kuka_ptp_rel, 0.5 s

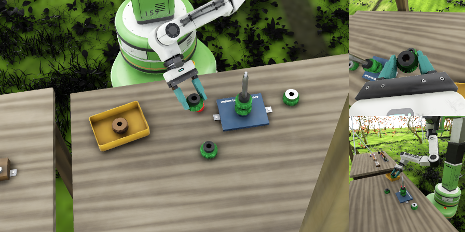R joints -64 60 107 125 -1 -88 96, 810 32 166, 76 29 -58, 36 -93 0, 55. Torso joints 539. Base. Camera 1765 -123 1522, -56 5 -83, 18 98 -6

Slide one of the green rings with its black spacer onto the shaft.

PTP_REL {A1 -6.74, A2 6.11, A3 -6.87, A4 6.04, A5 -8.97, A6 -2.96, A7 2.63}
GRIP(47.0)
